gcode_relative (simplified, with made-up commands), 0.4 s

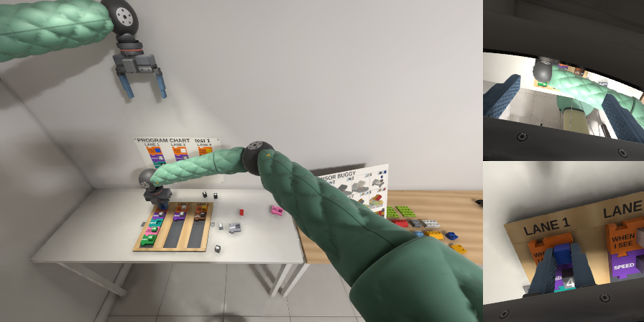R 652 412 39, -1 1 -100, 0 -100 -1, 21. L 756 352 575, 0 0 -100, 0 -100 0, 110. Camera 151 9 759, 77 0 -63, 0 -100 1

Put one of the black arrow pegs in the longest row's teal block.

T1 G91 G1 X-0.2 Y-0.2 Z5.1 A-0.1 B-0.4 C0.0 S29.9
